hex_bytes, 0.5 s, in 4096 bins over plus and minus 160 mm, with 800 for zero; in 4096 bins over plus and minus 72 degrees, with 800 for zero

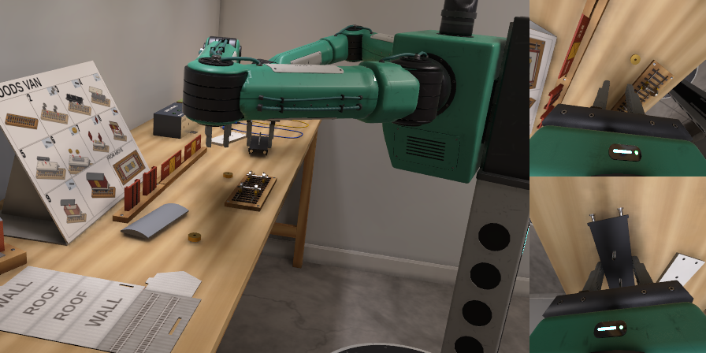R 20 440 1632, 0 100 1, -100 0 4, 51. L -84 358 1307, 0 100 1, 97 0 23, 31. Base. Camera 463, 3 32 95, 100 -8 0

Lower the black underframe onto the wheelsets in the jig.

80080080080080080094B8D34CB7767FA806BFFB8E800800800
